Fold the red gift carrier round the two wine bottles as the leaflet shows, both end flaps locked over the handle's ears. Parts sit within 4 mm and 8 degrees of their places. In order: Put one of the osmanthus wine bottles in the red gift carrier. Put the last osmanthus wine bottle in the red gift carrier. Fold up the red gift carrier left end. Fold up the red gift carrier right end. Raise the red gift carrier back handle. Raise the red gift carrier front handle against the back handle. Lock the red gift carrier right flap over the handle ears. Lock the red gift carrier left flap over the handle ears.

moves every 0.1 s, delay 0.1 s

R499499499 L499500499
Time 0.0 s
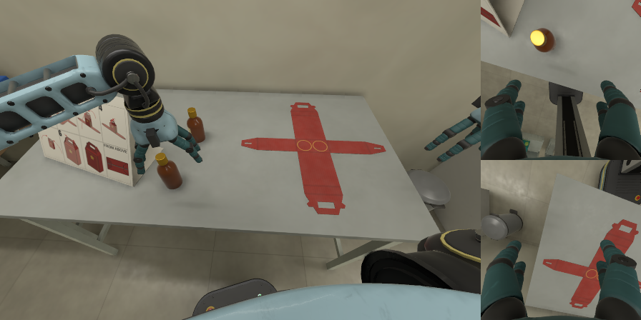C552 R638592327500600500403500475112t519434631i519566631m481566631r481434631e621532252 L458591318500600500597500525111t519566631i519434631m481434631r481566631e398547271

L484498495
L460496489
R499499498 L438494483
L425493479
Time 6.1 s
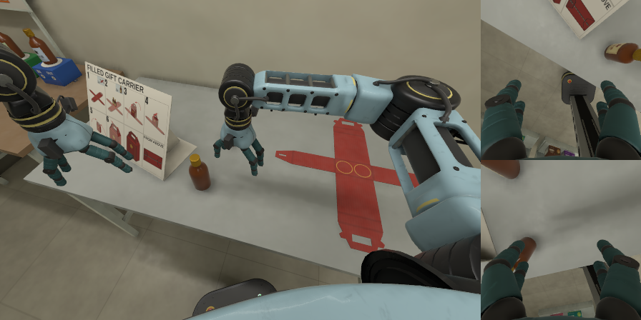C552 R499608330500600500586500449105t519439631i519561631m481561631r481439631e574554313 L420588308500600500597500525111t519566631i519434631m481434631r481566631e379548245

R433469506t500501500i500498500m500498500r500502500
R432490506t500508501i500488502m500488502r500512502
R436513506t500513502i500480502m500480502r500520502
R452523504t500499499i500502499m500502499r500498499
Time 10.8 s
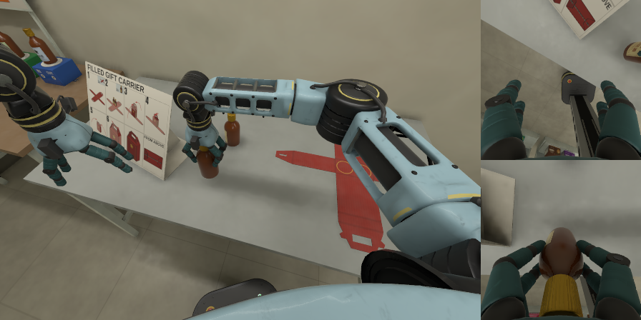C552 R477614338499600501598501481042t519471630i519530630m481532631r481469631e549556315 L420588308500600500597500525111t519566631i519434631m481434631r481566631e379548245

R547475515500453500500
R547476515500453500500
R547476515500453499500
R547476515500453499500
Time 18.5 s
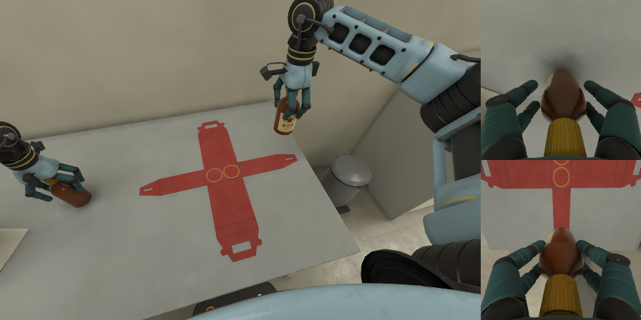C552 R534586357500600499474501597042t519471630i519530630m481532631r481469631e589546307 L366630319499600500592501540067t519542631i519459631m481459631r481541631e379561244

Ri502468488m502465487r502535487
Ri503468488m502465487r502535487
Ri503468488m502465487r502535487 L501498498
Ri503468488m503465487r503535487
Ri503468488m503465487r503535487
Ri503468488m503465487r503535487 L501499498
Ri503468488m503465487r503535487
Ri503468488m503465487r503535487
Ri503468488m503465487r503535487
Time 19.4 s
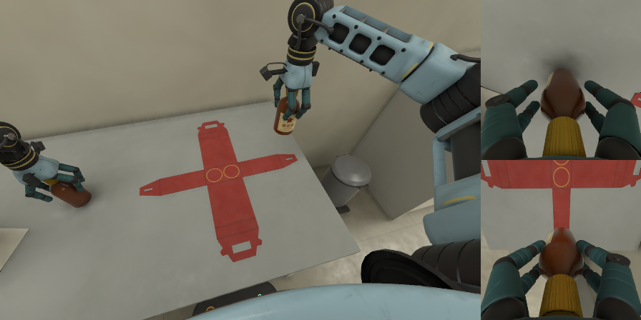C552 R534586357500600499474501597042t519471630i519530630m481532631r481469631e589546307 L366630319499600500592501540067t519542631i519458631m481458631r481542631e379561244

Ri503468488m503465487r503535487 Lt500489500i500510500m500510500r500489500
Rt499519495i503468488m503465487r503535487 Lt500488500i500511500m500511500r500488500
Ri503468488m503465487r503535487 Lt500488500i500511500m500511500r500488500
Ri503468488m503465487r503535487 Lt500499500i500504500m500504500r500499500
Ri503468488m503465487r503535487 Lt500494499i500510498m500511498r500489498
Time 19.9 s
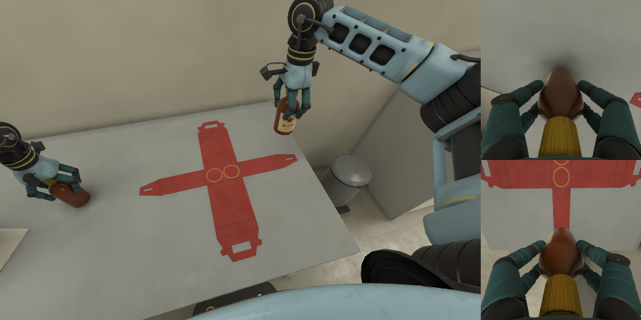C552 R534586357500600499474501597042t519471630i519530630m481532631r481469631e589546307 L366630319499600500592501540048t519532631i519468632m481466632r481534631e379561244

Ri503468488m503465487r503535487 Lt500485496i500524493m500525493r500475493
Ri503468488m503465487r503535487 Lt500477493i500533488m500535487r500464487
Ri503468488m503465487r503535487
Ri503468488m503465487r503535487
Ri503468488m503465486r503535487 Lr500467488
Ri503468488m503465486r503535487
Ri503468488m503465487r503535487
Ri503468488m503465487r503535487
Ri503468488m503465487r503535487
R500499498i503468488m503465486r503535487 L501496499
R490507496i503468488m503465486r503535487 L506480500500498500500
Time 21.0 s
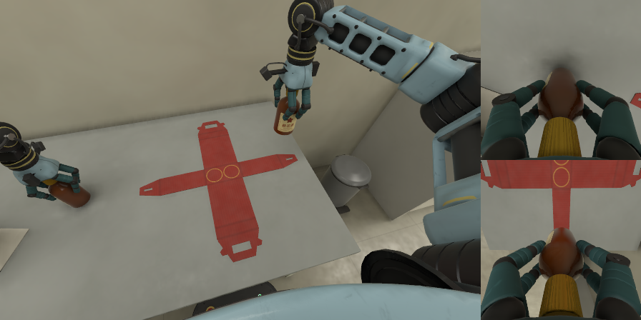C552 R534586357500600499474501597042t519471630i519530630m481532631r481469631e590546306 L366631319499600500592501540043t519529630i519470631m481469631r481531631e379561244

R479517493i503468488m503465486r503535487 L513463501500495500500
R469526490i503468488m503465486r503535487 L530461504500485500500
R465530488i503468488m503465486r503535487 L548472507500474500500
R464531488i503468488m503465486r503535487 L562486510500465500500
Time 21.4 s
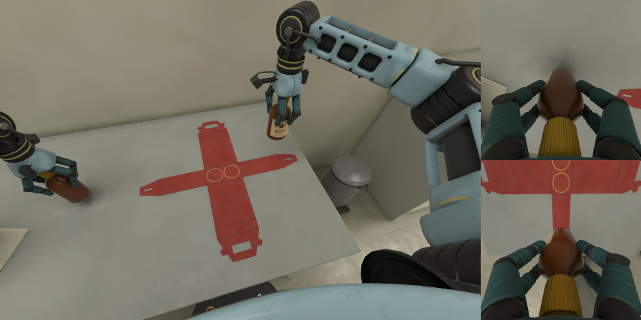C552 R528592356500600499474501597042t519471630i519530630m481532631r481469631e587548308 L371622320499600500588501548043t519529630i519470631m481469631r481531631e379559243

R464531489i503468488m503465486r503535487 L569495512500460500500
R464531489i503468488m503465486r503535487 L571499512500459500500
R464531489501501501500i503468488m503465486r503535487 L571501512500458500500
R464530488i503468488m503465486r503535487 L571502511500458500500
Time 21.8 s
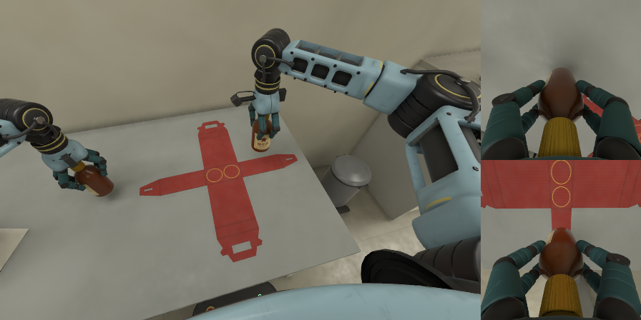C552 R516603353500600499474501597042t519471630i519530630m481532631r481469631e581551311 L392620324499600500560501580043t519529630i519470631m481469631r481531631e381559247

R464530488i503468488m503465486r503535487 L571502512500458500500e519503530
R463530488i503468488m503465486r503535487 L571502512500458500500
R463531488i503468488m503465486r503535487 L571501512501459499500
R463531489i503468488m503465486r503535487 L571502511501459499500
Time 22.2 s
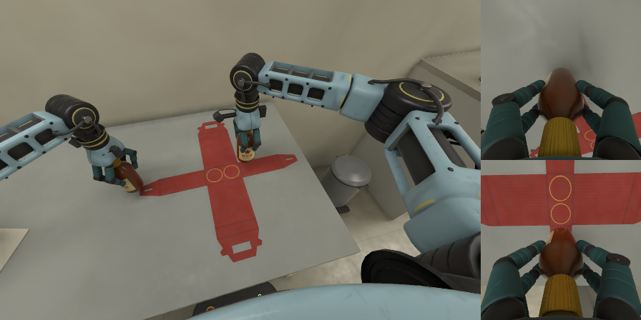C552 R505612350500600499475501597042t519471630i519530630m481532631r481469631e573556313 L412622327499600499524501597043t519529630i519470631m481469631r481531631e386561256

R465530489501500500500i503468488m503465486r503535487 L568501511501460499500
R474521491i503468488m503465486r503535487 L551500508500469500500
Ri503468488m503465486r503535487 L530499504
Ri503468488m503465486r503535487
